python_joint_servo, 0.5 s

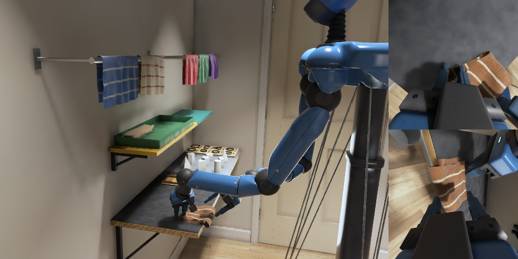R joints -51 0 94 -40 -66 -31, 472 61 809, 74 -1 -67, 67 -2 74, 65. L joints -3 21 72 24 -78 -54, 610 94 782, 22 -42 -88, -83 -56 5, 25. Torso joints 667. Base. Camera 213 1439 1468, 24 -95 -22, -97 -25 2
right.servo_j([-0.892, 0.007, 1.648, -0.695, -1.159, -0.536])
right.gripper.move(0.065)
left.servo_j([-0.060, 0.360, 1.249, 0.424, -1.355, -0.944])
left.gripper.move(0.025)
torso.move(0.667)
base.move(0.000, 0.000, 0.000)

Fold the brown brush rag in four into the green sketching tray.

left.servo_j([-0.063, 0.328, 1.302, 0.407, -1.336, -0.838])
